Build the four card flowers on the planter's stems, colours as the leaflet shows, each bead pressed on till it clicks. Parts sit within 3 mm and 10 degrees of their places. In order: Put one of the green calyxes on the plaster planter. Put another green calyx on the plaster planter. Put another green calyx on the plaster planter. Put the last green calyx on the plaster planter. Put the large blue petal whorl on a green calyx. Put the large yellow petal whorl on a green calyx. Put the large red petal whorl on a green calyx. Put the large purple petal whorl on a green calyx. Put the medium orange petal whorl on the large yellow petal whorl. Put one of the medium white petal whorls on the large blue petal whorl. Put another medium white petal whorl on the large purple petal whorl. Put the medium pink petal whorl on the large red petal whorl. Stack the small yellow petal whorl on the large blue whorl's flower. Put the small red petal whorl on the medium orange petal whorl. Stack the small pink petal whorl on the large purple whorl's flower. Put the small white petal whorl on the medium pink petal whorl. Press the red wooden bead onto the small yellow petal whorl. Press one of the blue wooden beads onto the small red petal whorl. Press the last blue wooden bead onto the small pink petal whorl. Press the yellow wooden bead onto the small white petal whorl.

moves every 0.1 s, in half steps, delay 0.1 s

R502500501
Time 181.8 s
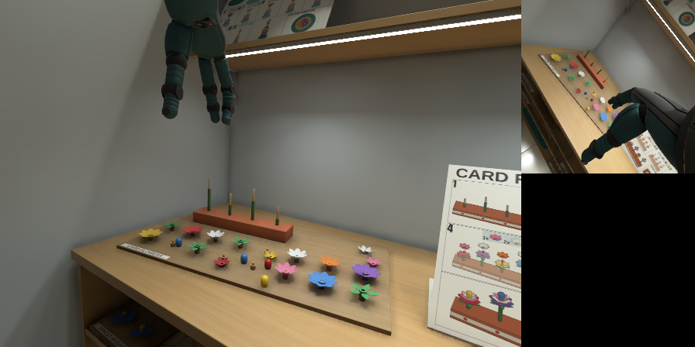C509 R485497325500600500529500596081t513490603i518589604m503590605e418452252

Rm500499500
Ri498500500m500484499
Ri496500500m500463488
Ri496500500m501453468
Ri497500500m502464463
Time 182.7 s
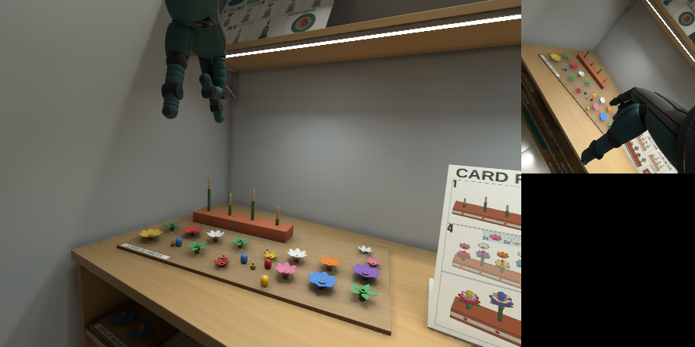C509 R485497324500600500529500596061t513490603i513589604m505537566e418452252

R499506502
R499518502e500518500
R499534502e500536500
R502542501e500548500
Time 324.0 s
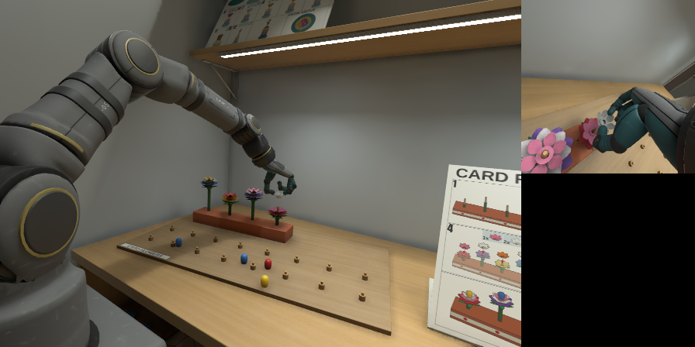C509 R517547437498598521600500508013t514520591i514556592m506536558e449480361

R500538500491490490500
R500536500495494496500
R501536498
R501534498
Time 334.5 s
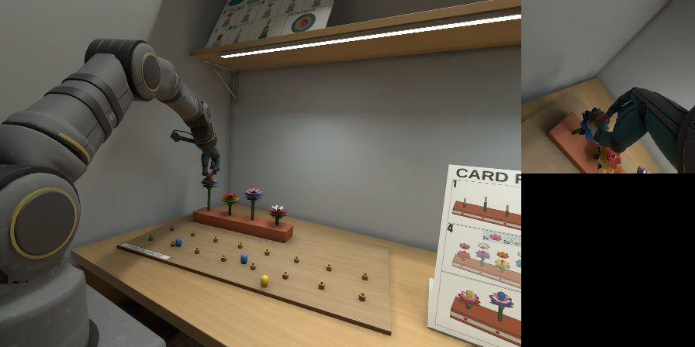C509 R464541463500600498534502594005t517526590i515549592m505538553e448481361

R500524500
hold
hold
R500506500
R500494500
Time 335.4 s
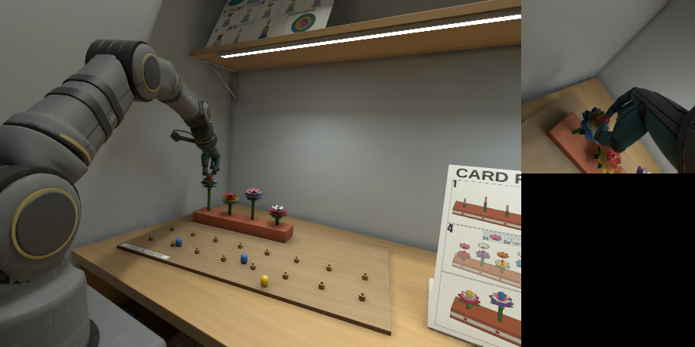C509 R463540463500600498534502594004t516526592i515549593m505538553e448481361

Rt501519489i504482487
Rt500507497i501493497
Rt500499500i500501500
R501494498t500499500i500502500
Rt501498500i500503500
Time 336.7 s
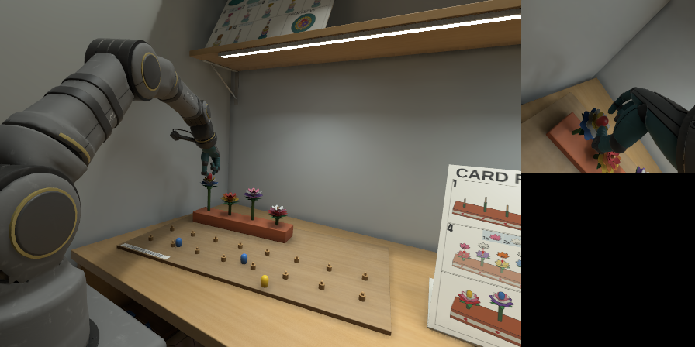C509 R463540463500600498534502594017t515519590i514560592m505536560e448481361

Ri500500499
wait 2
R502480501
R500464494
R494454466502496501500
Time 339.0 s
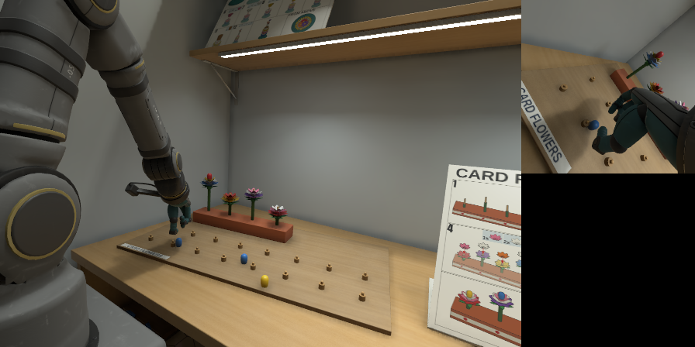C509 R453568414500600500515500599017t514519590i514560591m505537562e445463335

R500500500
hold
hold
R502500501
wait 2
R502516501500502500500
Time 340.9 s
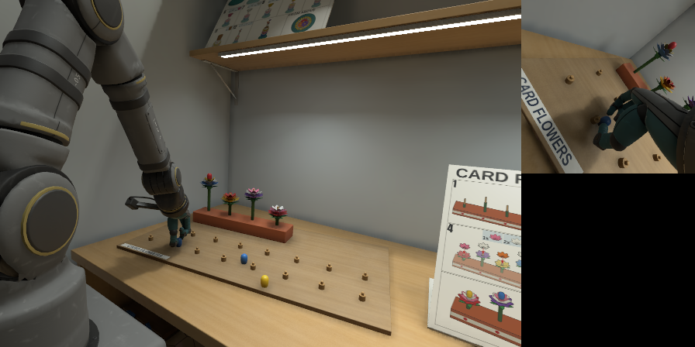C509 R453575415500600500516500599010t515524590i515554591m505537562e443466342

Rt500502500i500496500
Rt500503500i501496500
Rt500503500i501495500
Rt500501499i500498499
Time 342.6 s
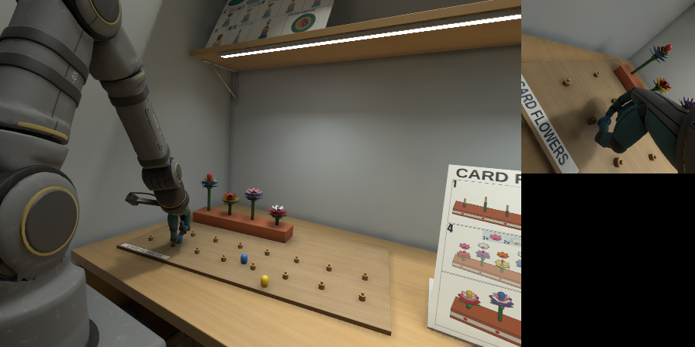C509 R453572415500600500517500599005t515526590i515550592m506538554e443465340

R541404554500510500500
R551410568500510500500
R558420579500510500500
R560428584500510500500
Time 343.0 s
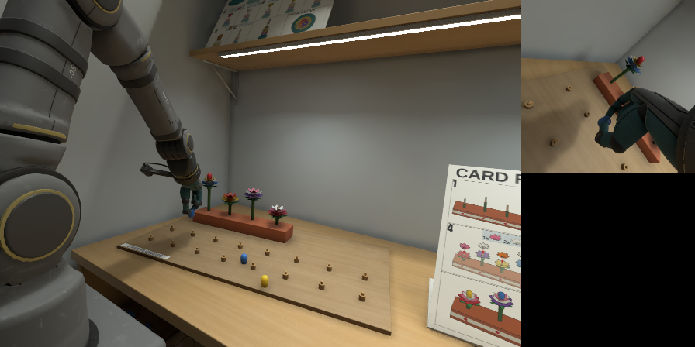C509 R460556424500600500522500598005t515526590i515550592m506538553e446463335

R563434589500510500500
R566442592500510500500
R569454595500510500500
R569466595502510501500t501509496i502491495
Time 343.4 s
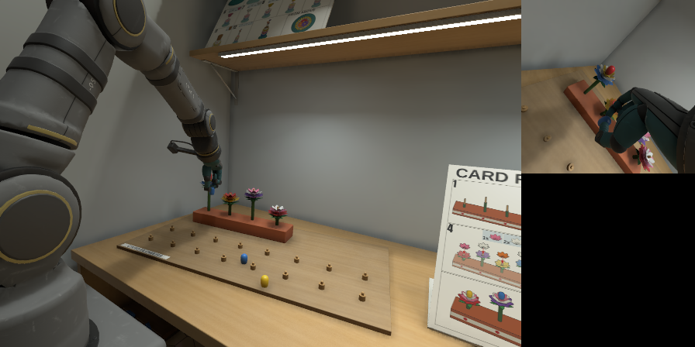C509 R471545440500600499528501596005t515526590i515550592m506538553e450467342

R559482581503510499500t501511495i502489494
R545494561t502513494i503488493
R525500534t502515493i503487492
R512500515t502514493
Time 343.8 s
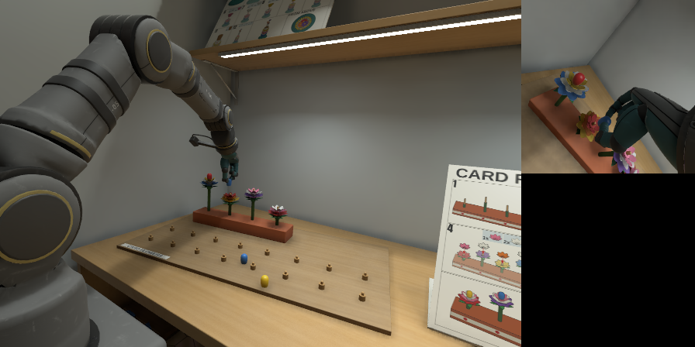C509 R480542454500600499533501595005t514526591i515550592m506538553e455475354

Rt501509496i502492496m500500499
Rt501508496i501493496
hold
hold
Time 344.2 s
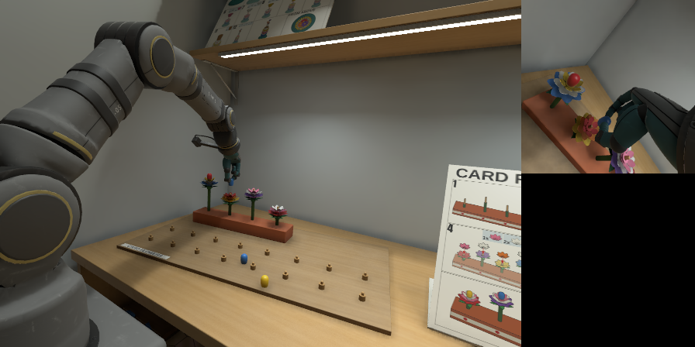C509 R481542455500600500533500594005t514526591i515550592m506538552e456477355

hold
R500512500497502501500
R499526502496502501500
R499536502
R502536501
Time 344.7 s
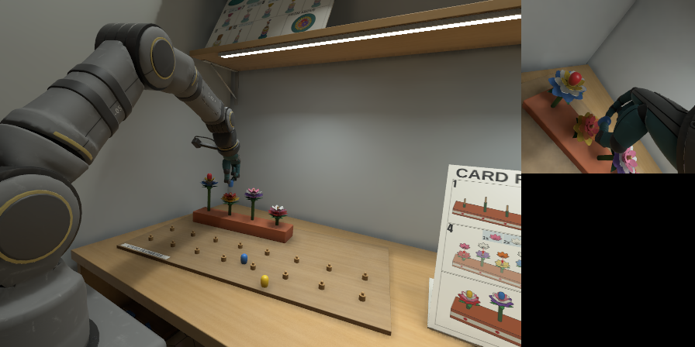C509 R481544455500600499533501594005t514526591i515550592m506538552e456477356

R503532499499500502500
R503526499
hold
hold
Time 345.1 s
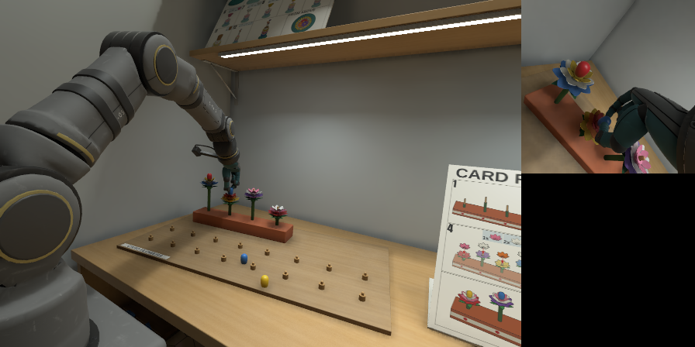C509 R481550455499600498533502594005t514526591i515550592m506538552e456479358

R501504498i502492496m500500501
Rt502511495i502491495
Rt502512494i502489494
Rt502516492i502486492
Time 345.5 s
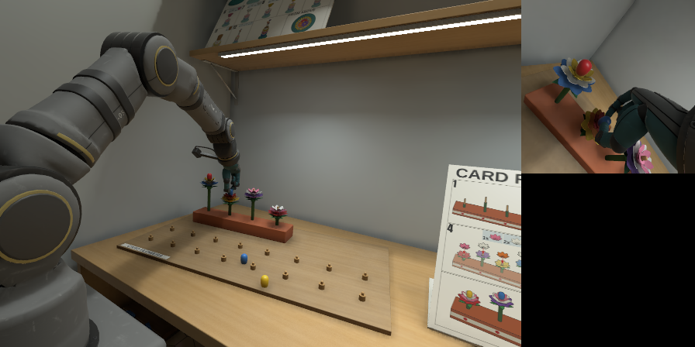C509 R481551455499600498533502594006t514526590i516549591m506538553e456479358

R500506500t503522487i504481487
R500510500t504523485i505480485
R500518500t504524485i504479484
R501524498i505479485
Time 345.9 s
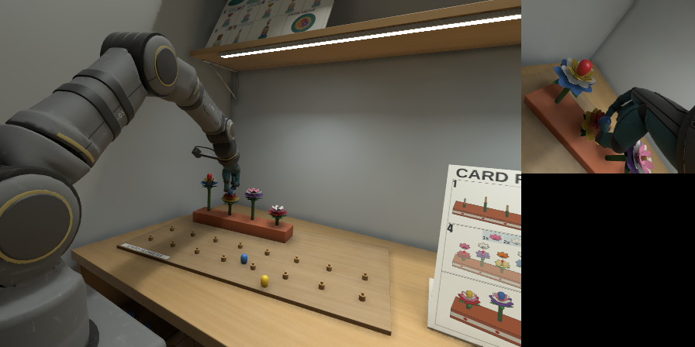C509 R481551455499600498534502594005t514526590i516549591m506538553e456479358

hold
R503524499
hold
hold
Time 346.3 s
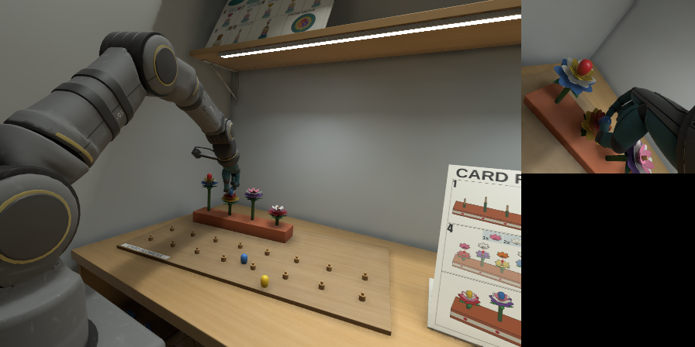C509 R481551455500600499533501594005t514526590i515550591m506538553e456479358

hold
R502508501
R502494501
R502492501
hold
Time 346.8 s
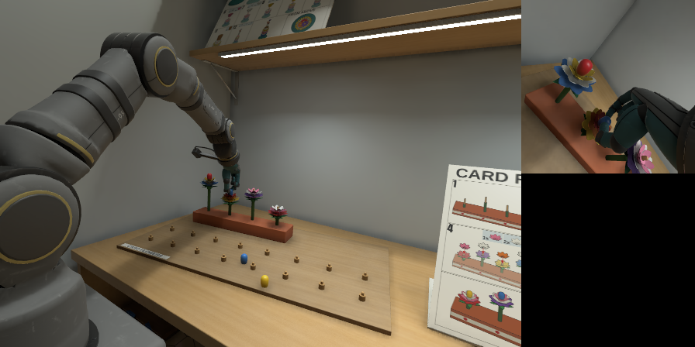C509 R481551455499600498533503594005t514526591i515549592m506538553e456480358

Rt503521487i504482487m500500499
R501494498
Rt504522485i505481485
Rt504524483i505479483
Rt503519488i504483488
Rt501507497i501494497
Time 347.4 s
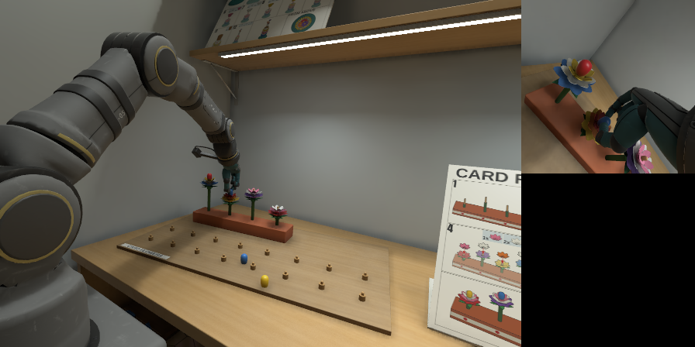C509 R481550455499600498533503594005t514526591i515549592m506538552e456479358

Rt500499500i500501500
Rt500498500
Rt500497500i500502500
Rt500497500i500503500
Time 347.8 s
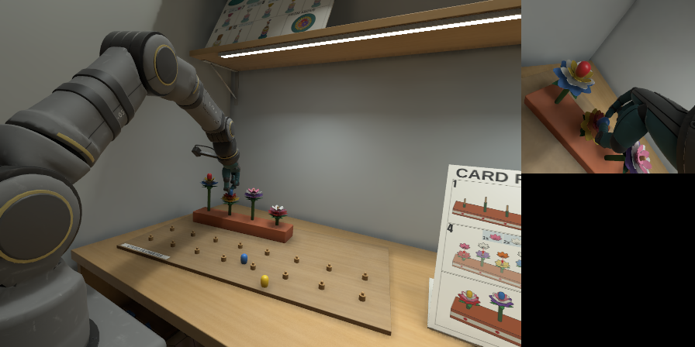C509 R481550455499600498533502594007t514525591i515550592m506538552e456479358

Rt500495500i500507500m500500502
Rt500494499i499509499m500499505
Rt500496499m500499507
Rm500499506
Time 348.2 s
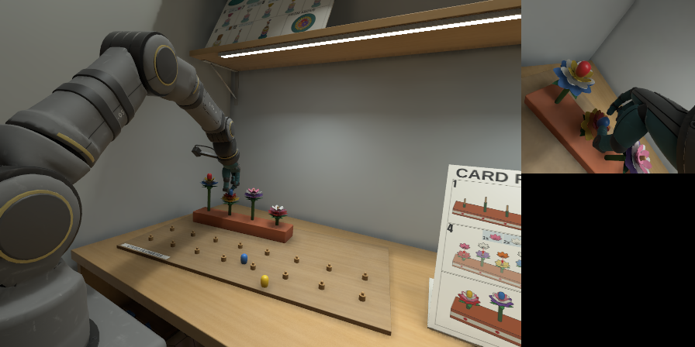C509 R481550455499600498533502594016t514519591i515557592m506537555e456479358

Rm500500505
hold
Rt500501500m500500502
hold
Rm500500501
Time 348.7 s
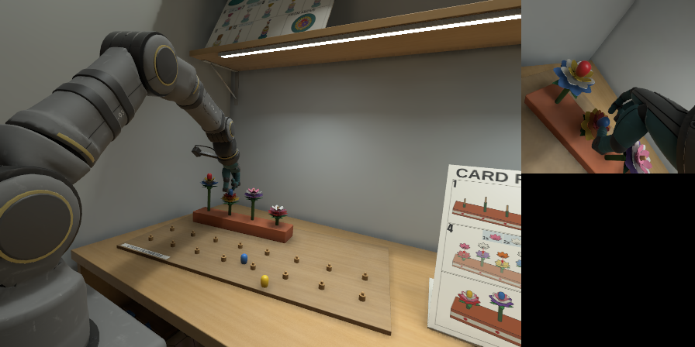C509 R481550455499600498533502594017t514519590i514560591m506537562e456479358

hold
R502496501
R502482501
R502466494
R510454465500506500500
R519454432500512500500
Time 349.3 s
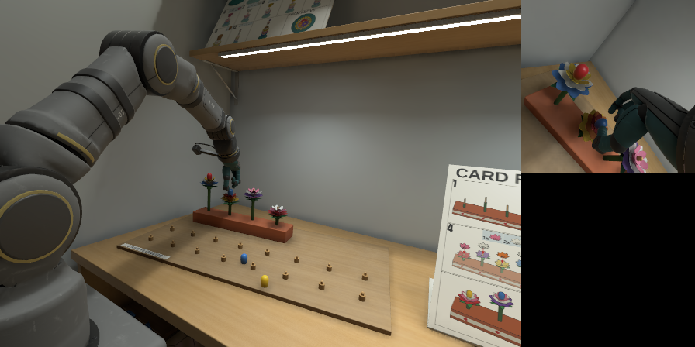C509 R481548455499600498533502594017t514519590i514560591m506537562e456479357

R528472404501518498500
R531496388501518498500
R531520384500518500500
R531532382500520500500
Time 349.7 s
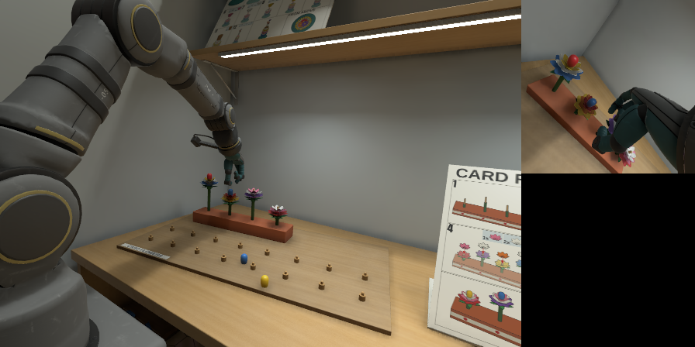C509 R485542441500600499541501591017t514519590i514560591m506537562e453469346

R530542386500520500500
R529548388500520500500
R530556392500518500500
R529562396500518500500
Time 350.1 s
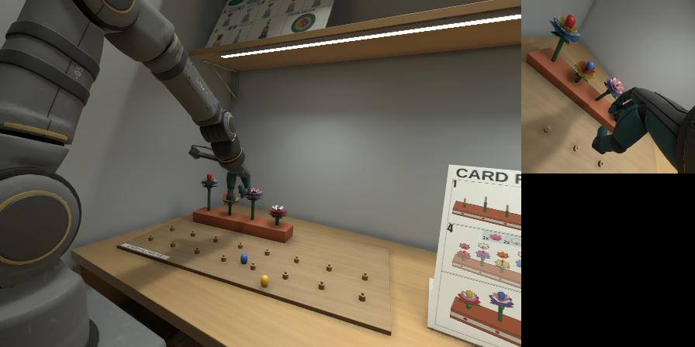C509 R490549421500600499552501586017t514519590i514560591m506537562e450464335

R528570400500518500500
R524574409500518500500
R520568427500516500500
R515554448500512500500
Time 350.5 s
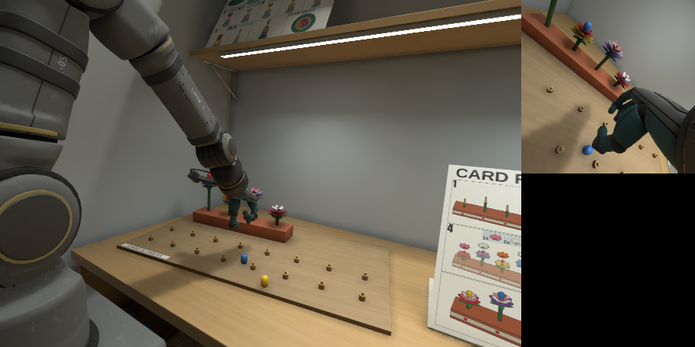C509 R495561403500600500561500579017t514519590i514560591m506537562e449462331

R510530472
hold
R503502499
hold
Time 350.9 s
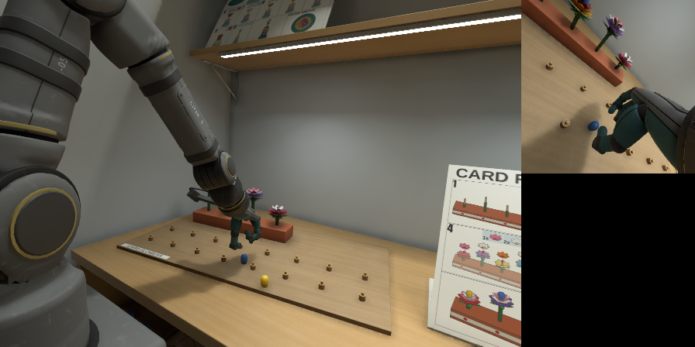C509 R496568396500600500565500576017t514519590i514560591m506537562e448463334

hold
R502516501
R502532501500502500500
R500544500
R500540500
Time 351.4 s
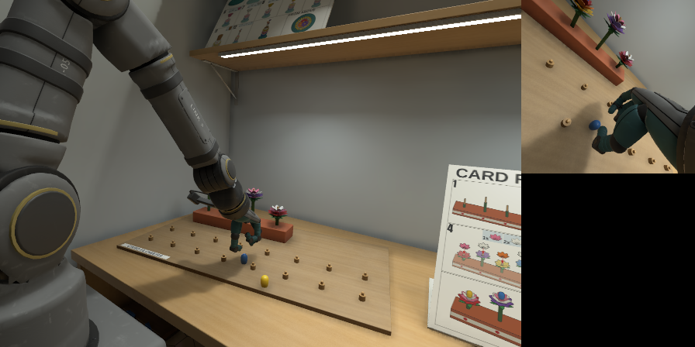C509 R497570396500600500565500576017t514519590i514560591m506537562e448464336

R501526498
hold
hold
Rt500502500i500497500
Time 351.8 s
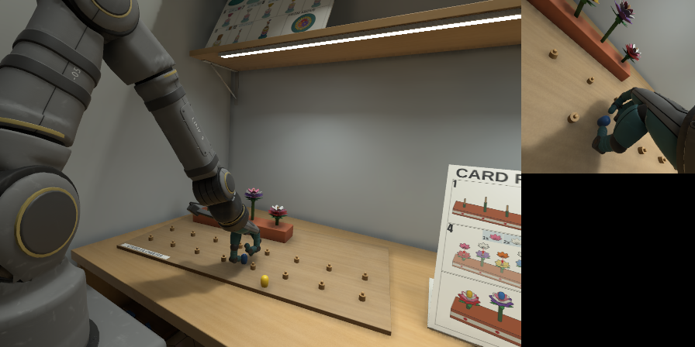C509 R496575396500600500566500575017t514519590i514560591m506537562e448466341

Rt500505500i500495500
hold
Ri501495500
Ri501495500
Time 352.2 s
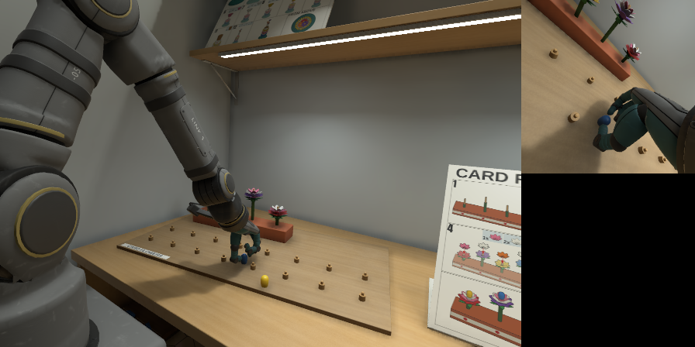C509 R496575396500600500566500575011t514523591i514556591m506537562e448466341

R502500501t501501500i501495500
Rt500502500i500495500
Rt500503500i500495500
Rt500499500i500499500
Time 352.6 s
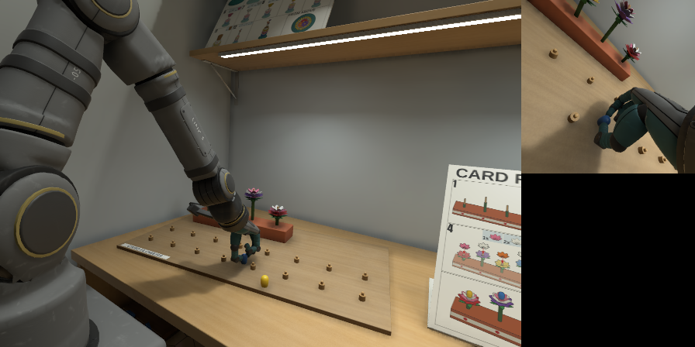C509 R497575396500600500566500575006t514525591i515550592m506537562e448466341

Rt501505497i501495497m500500499
Rt501512494i502489493m500500497
Rt502516491i503486490
Rt502515492i503486491m500500497
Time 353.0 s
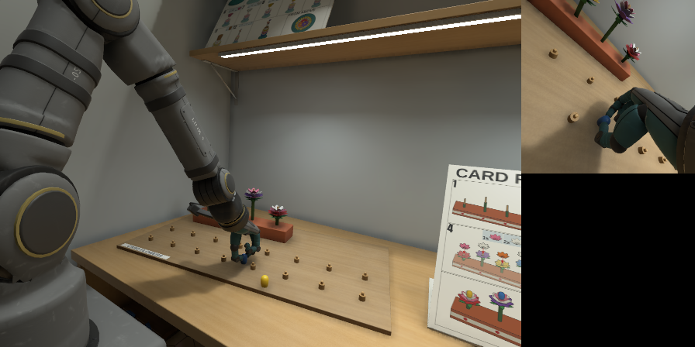C509 R496575396500600500566500575005t515526590i515549591m506537560e448466341

Rt502517491i504484490m500500497
Ri503484490
Rm500500497
hold
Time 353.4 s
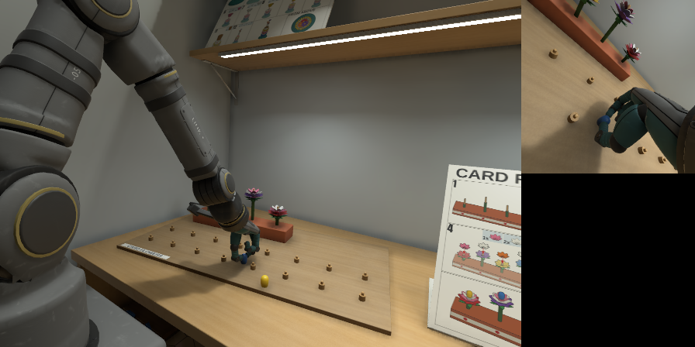C509 R496575396500600500566500575005t515526591i515549592m506537557e448466341

hold
Rm500500498
hold
hold
R500502500m500501498
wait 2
R500484500
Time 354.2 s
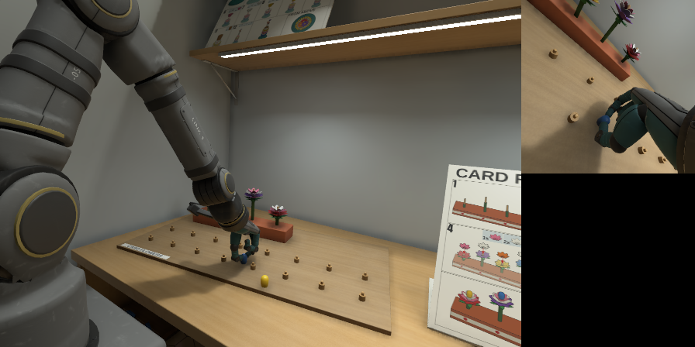C509 R496575396500600500566500575005t515526591i516549592m506538553e448466341

R501464504
R501432522500496500500
R504408544500492500500
R507394568500490500500
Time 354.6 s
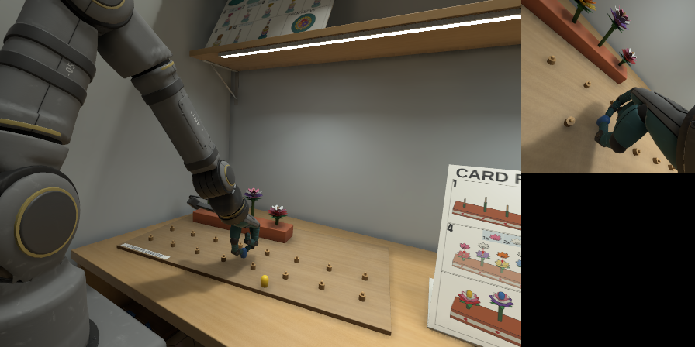C509 R496570397500600500565500576005t515526591i516549592m506538552e448464337

R509396585498490499500
R507404597500490500500
R507414606500490500500
R507420610502490501500
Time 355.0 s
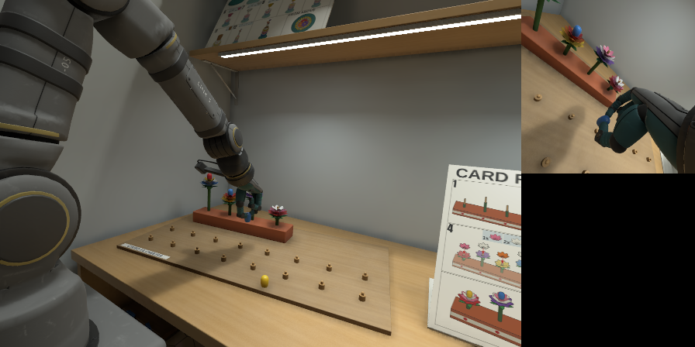C509 R497552411500600499561500579005t515526591i516549592m506538552e451463332

R508428614500490500500
R508440619500490500500
R508452619500490500500
R507472604502490501500
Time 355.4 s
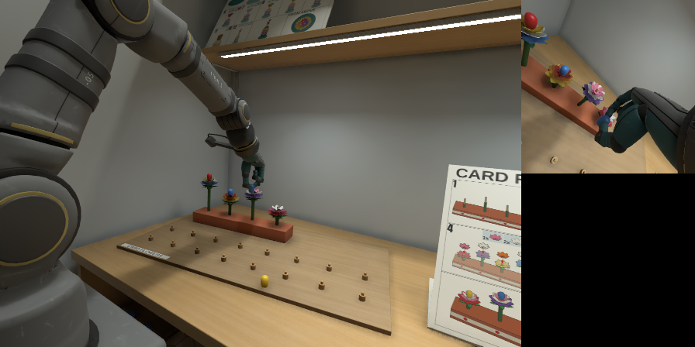C509 R499539430500600499556501583005t515526591i516549592m506538552e454467340

R505488580
R504498546
hold
hold
